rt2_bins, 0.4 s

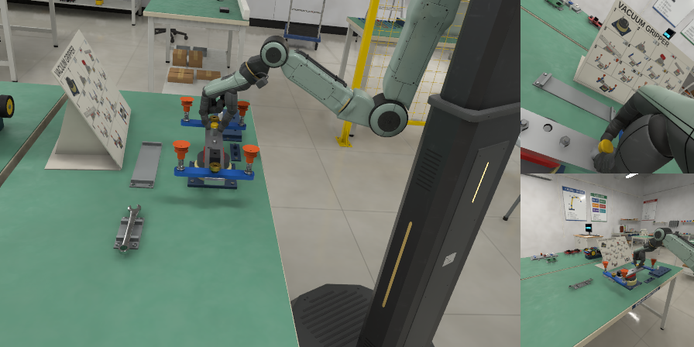R 391 385 915, 4 5 -100, 67 74 6, 4, tips 19 40 148, 22 74 150, 8 54 76, -14 52 68. Base. Camera -626 1004 1432, 69 -54 -48, -56 -82 11

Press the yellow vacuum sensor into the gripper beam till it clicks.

0 128 128 135 128 128 128 255 126 122 132 126 135 132 128 128 128 128 128 128 128 128 128
